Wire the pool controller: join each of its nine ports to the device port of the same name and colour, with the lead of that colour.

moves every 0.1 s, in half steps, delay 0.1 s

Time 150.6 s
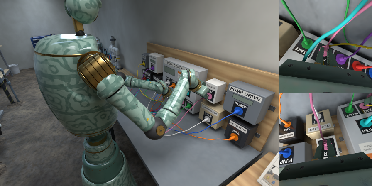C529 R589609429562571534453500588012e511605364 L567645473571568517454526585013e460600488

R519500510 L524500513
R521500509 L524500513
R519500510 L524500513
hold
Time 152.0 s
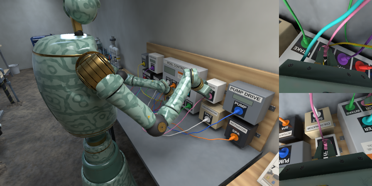C529 R591609431562571533453500588012e513603367 L569645474570570516455525585013e463596487

L500502500
L498502499
hold
hold
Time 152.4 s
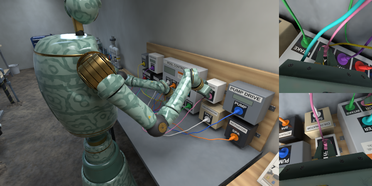C529 R592609431562571533453500588012e513603367 L569645474571568517455526585013e462598487

L502502500
R512500505501502498510 L504502501500500500510
R512500505501500498507 L504502501500500500507
hold
hold
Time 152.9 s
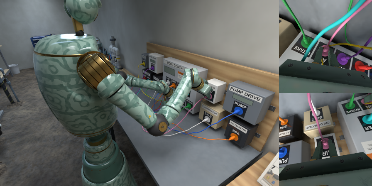C529 R593609432562571533453500588019e513603367 L569645474571568517455526585020e462598487

R497500497 L500504502
R486504491 L488506495
R472510486 L476510485
R465510482 L466510479e477522506
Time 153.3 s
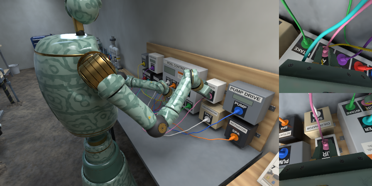C529 R591610430562571534453500588019e512604366 L568646473571568517455526585020e461599487

R467508481 L467506481
R479506489 L479504489
hold
hold
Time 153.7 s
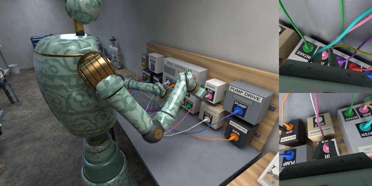C529 R585611427562571534453500588019e508607362 L562647470571568517455526585020e456603488

R500498500500500500490 L500500500500500500490
hold
hold
hold
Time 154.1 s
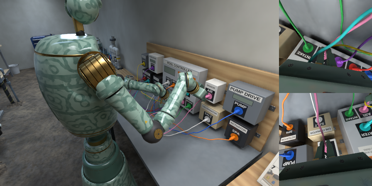C529 R585611427562571534453500588009e508607362 L562647470571568517455526585010e456603488

hold
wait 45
L500498502
R505500503 L505498505
R512500507 L512500507
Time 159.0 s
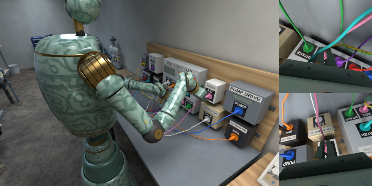C529 R586611427562571534453500588009e508607362 L562647470571568517455526585010e456603488

R514500509 L516500507
R514500509 L514500509500500500497
R519498510 L521498511
R524498513 L526500514
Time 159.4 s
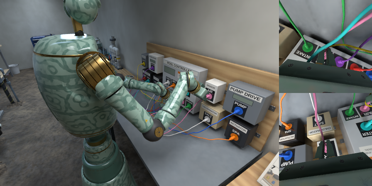C529 R587612428562571533453500588009e509606363 L564647471571569517455526585008e458601488

R524498513
hold
R523498511
L524502513501500498505
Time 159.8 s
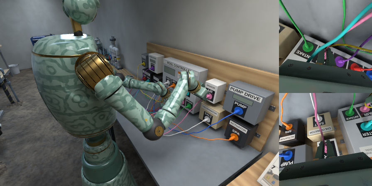C529 R587612428561572533453500588009e510606364 L564647471570569517455526585008e459601487

hold
L524504515501500498497
hold
L524504515501500498497
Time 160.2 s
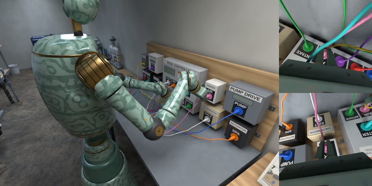C529 R587612428561572533453500588009e510606364 L564646471570569517454525585012e459600487

hold
hold
R526498514503502495491 L524504515501500496495
L524504515501500496495
R526498514503500497500
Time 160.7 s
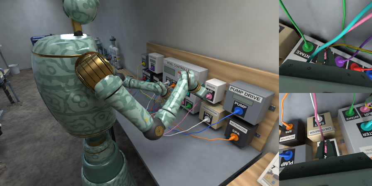C529 R587612428561572532453501588008e510606365 L564647471570569517454525585008e459600487

hold
R524498513 L524502513
R512500505 L512500505
R498500500 L500500500
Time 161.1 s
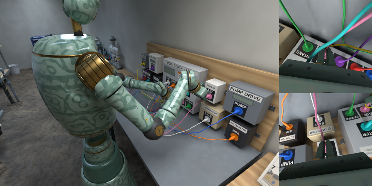C529 R587611428561572532453500588007e510606365 L564646471570569517454525585008e459601487

R496500499 L498500499
hold
R498498500
hold
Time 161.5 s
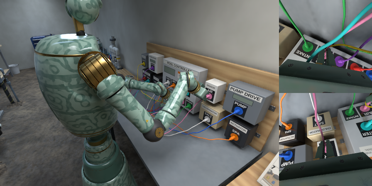C529 R587612428562571533453500588007e509607363 L564647471571568517454526585008e458602488

hold
hold
L497498497
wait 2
R496498499500500500510 L495498495500500500507
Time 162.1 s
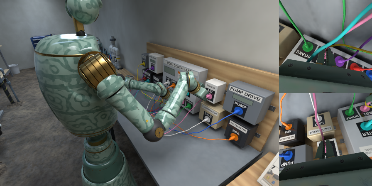C529 R587612428562571533453500588007e509607363 L564647471571568518454525585008e457602487

R495498497500500500508
R498498499 L498498499
hold
R495492497500500500509 L493488497500500500509
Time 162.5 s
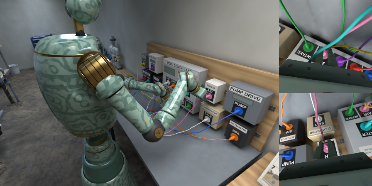C529 R587612428562571533453500588015e509607363 L563646470571568518454525585015e457602487

R484476492 L481468488
R474466486 L467450489500500502500e477514516
R470464485 L455444502505500503500
R465468482 L447448521510500506516
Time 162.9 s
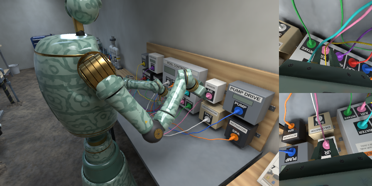C529 R583607426562571533453500588024e508607362 L558639469570569518454525585024e454604488

R456476478 L440454541514500507500
R448486471500500500516 L431458545516500508500
R441498469 L421464539516500508500e452520524
R439504467 L414468529514500509500e449522518
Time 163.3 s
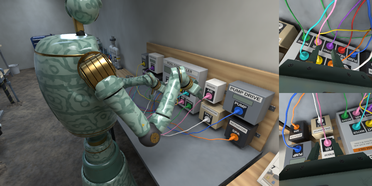C529 R575603422562571534453500588040e505609359 L547631475568570523454516587040e446609493

R439506467 L410470519514500507500e446524507
R439506467 L408472511512500507500e444526497
R439506467 L407474508512498507500e444524491
R452504472 L427482505510498506500
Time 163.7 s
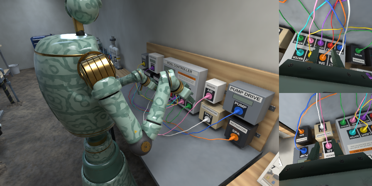C529 R560604414562571534453500588040e496612352 L526623480564571530454504589040e434614496

R476502487 L462492503
R495502497
hold
hold
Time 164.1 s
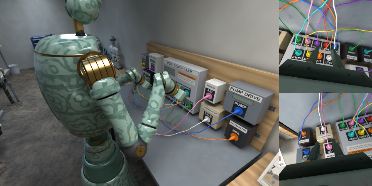C529 R556604412562571534453500588040e491614348 L519622481562571533453500588040e428616495

hold
hold
R498498500
hold
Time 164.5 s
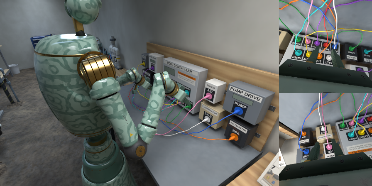C529 R556604411562571534453500588040e491614348 L519622481562571533453500588040e428616494

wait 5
R500500498
hold
hold
hold
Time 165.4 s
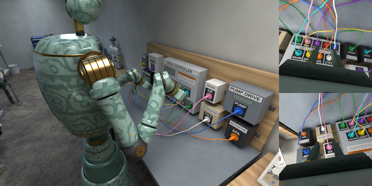C529 R556604411562571534453500588040e491614348 L519622481562571533453500588040e429616494

hold
hold
hold
hold
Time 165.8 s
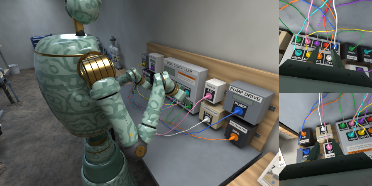C529 R556604411562571534453500588040e491614348 L519622481562571533453500588040e429616494

hold
hold
hold
hold
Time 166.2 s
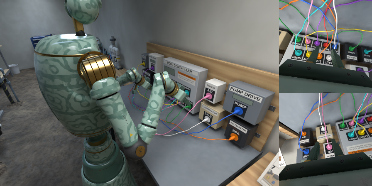C529 R556604411562571534453500588040e491614348 L519622481562571533453500588040e429616494

done
